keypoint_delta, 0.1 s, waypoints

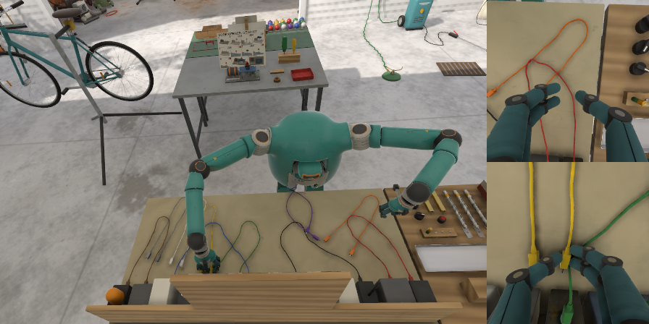R -258 1170 428, 7 99 -10, 98 -5 21, 10, tips 0 -17 145, 12 11 146, -12 9 147. L 532 1043 590, -5 97 22, 100 5 -1, 22, tips 0 20 145, 12 -19 146, -12 -19 146. Base. Camera 2038, -7 74 67, 100 10 0

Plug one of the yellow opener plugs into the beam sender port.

R499501500504500501495500499t500500500i500501500m500494499 L499500500495500501504501501t500501500i500500500m500501500 B500500500
